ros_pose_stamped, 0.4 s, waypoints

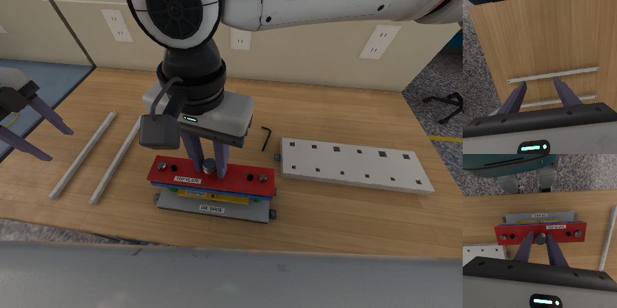R 311 49 148, -1 0 -100, 29 96 0, 35. L 400 461 88, 0 0 -100, 99 -10 0, 73. Camera 141 3 449, 56 2 -83, 4 -100 0
right_pose: {position: {x: 0.3108, y: 0.0486, z: 0.1483}, orientation: {x: -0.145, y: -0.989, z: 0.001, w: 0.003}}
right_gripper: {position: 0.0351}
left_pose: {position: {x: 0.4004, y: 0.4613, z: 0.0883}, orientation: {x: 0.743, y: 0.669, z: 0.000, w: 0.001}}
left_gripper: {position: 0.0729}

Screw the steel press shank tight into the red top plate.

right_pose: {position: {x: 0.3109, y: 0.0487, z: 0.1479}, orientation: {x: 0.320, y: -0.947, z: 0.003, w: 0.004}}
left_pose: {position: {x: 0.4003, y: 0.4612, z: 0.0882}, orientation: {x: 0.743, y: 0.669, z: 0.000, w: 0.001}}
